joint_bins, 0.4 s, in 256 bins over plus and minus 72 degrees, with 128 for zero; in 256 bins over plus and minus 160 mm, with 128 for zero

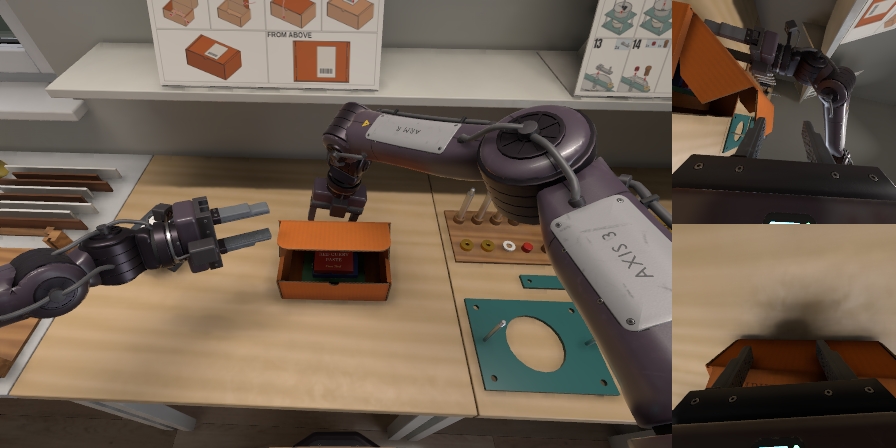R joints 91 -2 -123 48 -55 30 -30, 601 17 63, -3 20 -98, -2 -98 -20, 80. L joints 63 83 -94 122 6 26 -19, 461 123 245, 40 -91 -14, 16 -8 98, 46. Torso joints 744. Base. Head 0 51. Camera 131 3 650, 63 0 -78, 0 -100 0

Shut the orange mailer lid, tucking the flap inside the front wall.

128 128 128 128 128 128 128 186 152 112 130 142 93 74 189 107 127 128 128 128 128 128
